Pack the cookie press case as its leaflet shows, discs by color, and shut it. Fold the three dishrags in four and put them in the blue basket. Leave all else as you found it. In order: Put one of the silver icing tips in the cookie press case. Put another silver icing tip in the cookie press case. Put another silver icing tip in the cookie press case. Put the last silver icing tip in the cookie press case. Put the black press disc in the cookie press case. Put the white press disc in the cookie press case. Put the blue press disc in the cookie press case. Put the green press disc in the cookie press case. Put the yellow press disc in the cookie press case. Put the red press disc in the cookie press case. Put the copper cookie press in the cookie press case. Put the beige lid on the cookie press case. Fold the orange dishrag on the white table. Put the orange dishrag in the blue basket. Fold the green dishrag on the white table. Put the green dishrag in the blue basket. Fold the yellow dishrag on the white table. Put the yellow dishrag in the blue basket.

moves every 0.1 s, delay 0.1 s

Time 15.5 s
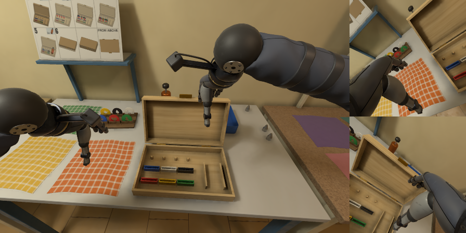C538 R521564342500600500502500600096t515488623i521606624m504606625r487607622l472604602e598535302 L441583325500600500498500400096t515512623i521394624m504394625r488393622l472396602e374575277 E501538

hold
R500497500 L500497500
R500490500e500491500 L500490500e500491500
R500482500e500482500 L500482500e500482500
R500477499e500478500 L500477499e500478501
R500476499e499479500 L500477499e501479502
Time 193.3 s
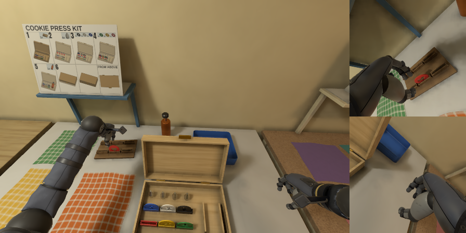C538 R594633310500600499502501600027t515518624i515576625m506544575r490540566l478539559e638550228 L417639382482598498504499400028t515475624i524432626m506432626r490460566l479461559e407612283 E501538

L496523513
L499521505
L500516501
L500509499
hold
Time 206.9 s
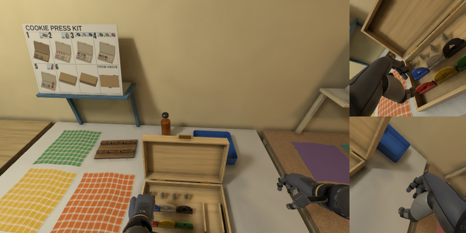C538 R593633311500600499502501600027t515518624i515576625m506544575r490540566l478539559e638550228 L474646301481598510496509401027t515474624i524433625m507432625r490459566l478461560e419634234 E501538

hold
Lt500502501i500497501m500500501
Lt500511502i500487503m500493502r500501506l501501501
Lt500524502i499476502m499480503r499497529l502502516
Lt501532499i498469498m498473502r496469552l499488540
Lt501527497i497477497m498472499r497441547l493455546
Li498486497m498480497r499444525l492438526
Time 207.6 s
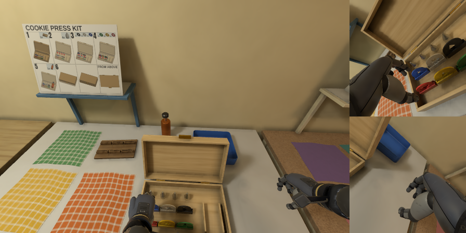C538 R593633311500600499502501600027t515518624i515576625m506544575r490540566l478539559e638550228 L474646301481598510496509401081t515502626i522403626m505409628r488445610l479458591e419634234 E501538

Lr500463503l493452504
Lr501484498l499477494
Ll500490495
L498499501499501500500
L495497504498503499500
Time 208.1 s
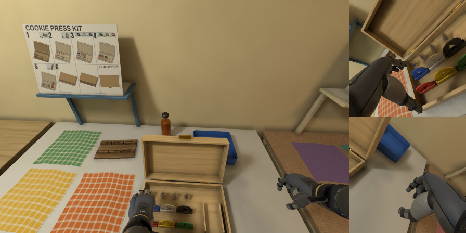C538 R593633311500600499502501600027t515518624i515576625m506544575r490540566l478539559e638550228 L474646301481598510496509400096t515512623i521395624m504394625r488394622l472398604e419634234 E501538

L490494509498507498500
L486492512498509498500
L482490515497511497500
L479489518496514496500e463483516
L477487520496515495500
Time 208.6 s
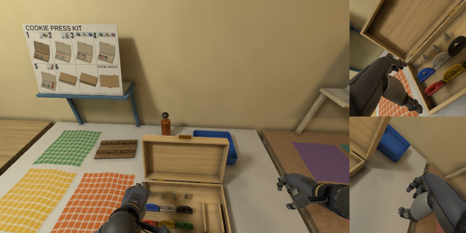C538 R593633311500600499502501600027t515518624i515576625m506544575r490540566l478539559e638550228 L467642307486599507480504402096t515512623i521395624m504394625r488394622l472397603e406629240 E501538

L476487521496515495500
L477488521496515495500
L478488523496515495500
L478489524496515496500
L479490525497515496500
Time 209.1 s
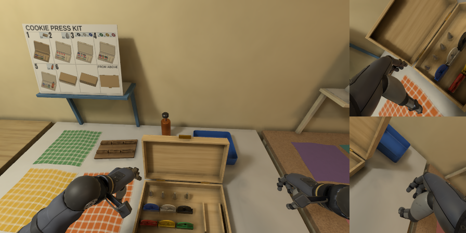C538 R594633311500600499502501600027t515518624i515576625m506544575r490540566l478539559e638550228 L455635319496600502452500412096t515512623i521395624m504394625r488394622l472397603e387615249 E501538

L480491525499516497500
L482491525500516499500
L483492526501516500500
L483493528501516500500
L482494529501516500500
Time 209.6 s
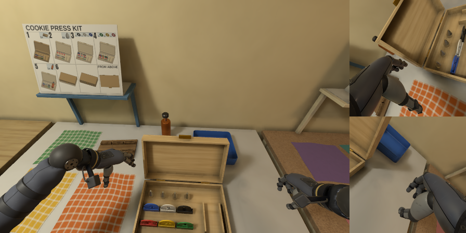C538 R594633311500600499502501600027t515518624i515576625m506544575r490540566l478539559e638550228 L444630333499600502428500431096t515512623i521395624m504394625r488394622l472397603e381605258 E501538

L482494530501516500500
L484494530502516500500
L486494530502516501500
L488495529502516501500
L491494529501516501500
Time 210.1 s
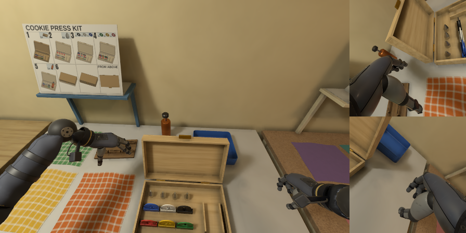C538 R594633311500600499502501600027t515518624i515576625m506544575r490540566l478539559e638550228 L436627350499600504410501456096t515512623i521395624m504394625r488394622l472397603e385601272 E501538

L495495527504515501500
L498496523508513500500
L499496520511512500500
L501496519512511500500
L502497519513510500500
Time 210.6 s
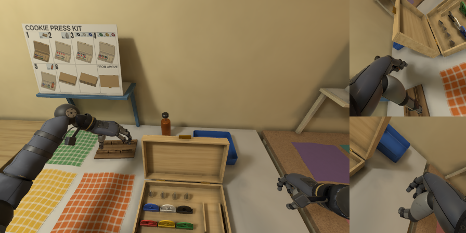C538 R594633310500600499502501600027t515518624i515576625m506544575r490540566l478539559e638550228 L434625364501599517402504482096t515512623i521395624m504394625r488394622l472397603e391599282 E501538

L504497519513510500500
L505497518513510501500
L506497518513511501500
L507498518512511500500
L508498517512510500500
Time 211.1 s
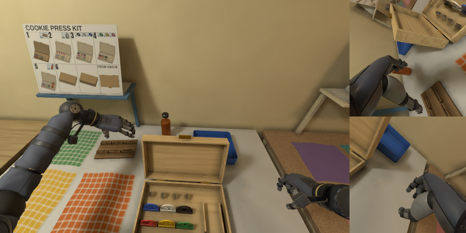C538 R594633310500600499502501600027t515518624i515576625m506544575r490540566l478539559e638550228 L436623374506593537400506501096t515512623i521395624m504394625r488394622l472397603e394599286 E501538

L509498516513510500500
L509499515512511500500
L510499515512511500500
L510499515513510500500
L513500515513508499500
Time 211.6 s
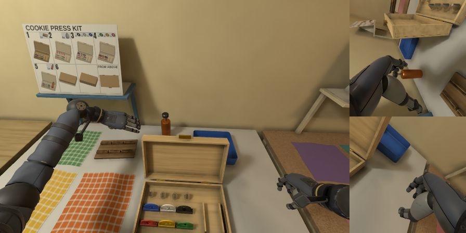C538 R594633311500600499502501600027t515518624i515576625m506544575r490540566l478539559e638550228 L442622385516580557403502525096t515512623i521395624m504394625r488394622l472397603e401599292 E501538

L516501517514506498500
L521501519515503497500
L525502520515500496500
L529503519515498495500
L531504517516498495500
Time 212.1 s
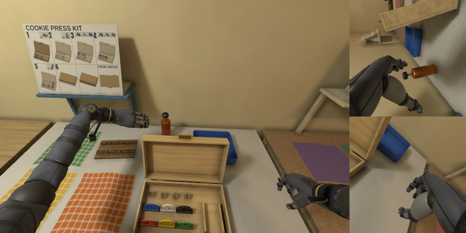C538 R594633310500600499502501600027t515518624i515576625m506544575r490540566l478539559e638550228 L453622396524561575405499531096t515512623i521395624m504394625r488394622l472397603e410604294 E501538

L529504514515498495500
L525504511512498496500
L519503509510499497500
L514503506508499498500
L509501503
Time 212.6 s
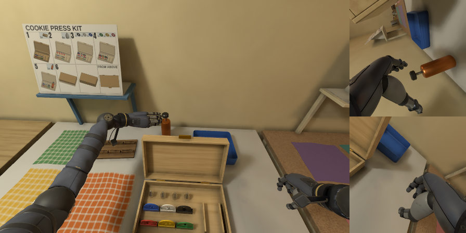C538 R593633310500600499502501600027t515518624i515576625m506544575r490540566l478539559e638550228 L467623403526540588404500528096t515512623i521395624m504394625r488394622l472397603e419610293 E501538

L504500501502500499500
hold
L500500500500500500500
L499500500
hold
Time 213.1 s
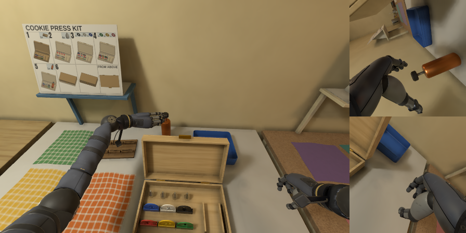C538 R594633311500600499502501600027t515518624i515576625m506544575r490540566l478539559e638550228 L469623404526537589404500528096t515512623i521395624m504394625r488394622l472397603e420610293 E501538

hold
hold
R500499500 L500502500
Re500503498 L500505500e500505500
Re499505496 L500508500e499509500
Re499507495 L500511500e499512500
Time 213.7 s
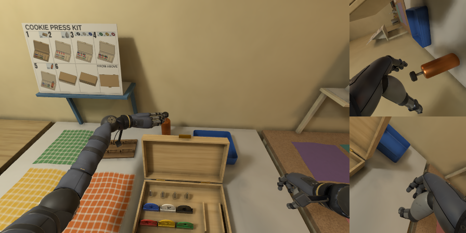C538 R593631311500600499502501600027t515518624i515576625m506544575r490540566l478539559e638549228 L469623404526537589404500528096t515512623i521395624m504394625r488394622l472397603e420610293 E501538

Re499508494 L500512500e500514500
R500499500e499510494 L500515500e500516500
Re499511493 L500518500e500518500
Re498512493 L500519500e500519500
Re498513493 L500520500e500520500
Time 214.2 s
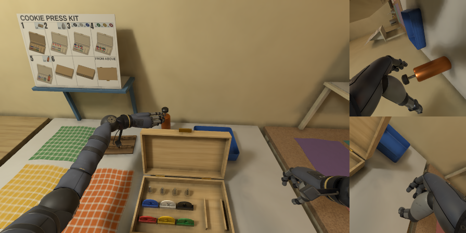C538 R594622311500600499502501600027t515518624i515576625m506544575r490540566l478539559e637545224 L469623404526537589404500528096t515512623i521395624m504394625r488394622l472397603e420610293 E501538

Re498514493 L500520500e500521500
Re498515493 L500520500e500521500
Re498515494 L500519500e500520500
Re499515494 L500518500e500518500
Re499514495 L500516499e500516500
